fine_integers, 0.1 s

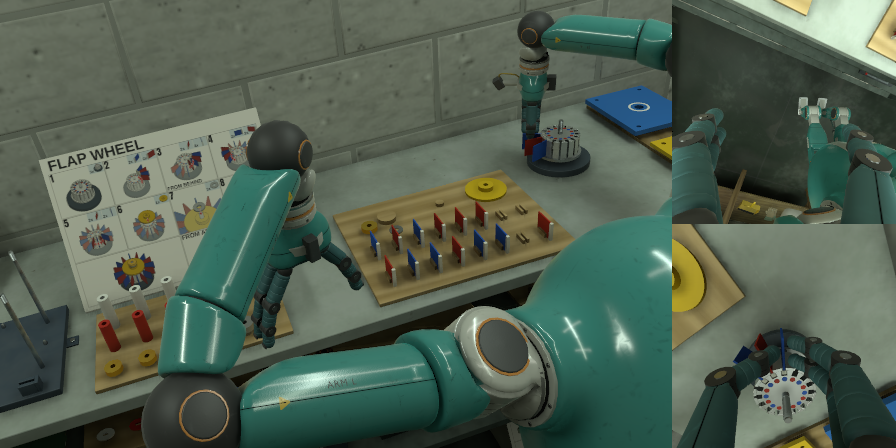R 583 -427 82, 5 -5 -100, 65 -75 7, 7, tips 0 -13 145, 12 12 146, -12 12 147. L 311 319 208, 0 0 -100, 0 -100 0, 126, tips 0 75 145, 12 -74 147, -12 -74 147. Base. Camera -270 594 777, 71 -41 -57, -57 -81 -13
58263,-42697,8192,28812,10737,461,722,0,-1267,14491,1152,1161,14616,-1151,1168,14660,31121,31850,20820,31410,23,7,12610,0,7514,14544,1151,-7405,14655,-1152,-7406,14655,0,0,0

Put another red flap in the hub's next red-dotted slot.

57748,-42200,9505,28925,10420,450,977,0,-1522,14540,1152,1419,14664,-1151,1425,14659,31121,31876,20842,31409,23,8,12610,0,7514,14544,1151,-7405,14655,-1152,-7405,14655,17,15,1
